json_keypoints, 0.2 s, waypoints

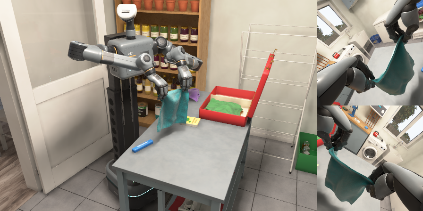R 493 -121 1115, -1 -1 -100, 98 22 -1, 0, tips 17 45 121, 25 58 125, 6 57 124, -13 52 121. L 492 58 1113, 0 -1 -100, -96 28 0, 0, tips 17 -40 124, 24 -56 125, 6 -51 125, -13 -47 121. Base. Camera 1565 -1035 1748, -69 58 -44, 65 76 -2
{"right": {"points": [493.5, -120.2, 1235.5, 482.8, -123.0, 1115.6, 502.3, -118.7, 1115.4], "thumb": [16.9, 44.6, 120.6], "index": [24.5, 58.5, 124.8], "middle": [5.6, 57.5, 124.3], "ring": [-13.0, 52.0, 120.9]}, "left": {"points": [492.7, 58.9, 1233.0, 482.8, 60.3, 1113.0, 502.0, 54.8, 1113.0], "thumb": [16.8, -39.8, 123.9], "index": [24.3, -56.4, 124.8], "middle": [5.6, -51.0, 124.6], "ring": [-12.6, -47.2, 121.2]}, "base": [0.0, 0.0, 0.000]}

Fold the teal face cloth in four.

{"right": {"points": [493.5, -120.3, 1235.6, 482.8, -123.1, 1115.7, 502.3, -118.7, 1115.5], "thumb": [20.2, 64.7, 110.3], "index": [23.6, 41.4, 117.8], "middle": [5.6, 49.1, 120.4], "ring": [-13.2, 52.6, 120.9]}, "left": {"points": [492.6, 59.0, 1233.0, 482.7, 60.4, 1113.0, 502.0, 54.9, 1113.1], "thumb": [21.0, -71.9, 108.1], "index": [22.4, -37.6, 116.2], "middle": [5.6, -41.3, 119.4], "ring": [-12.9, -47.7, 121.1]}}
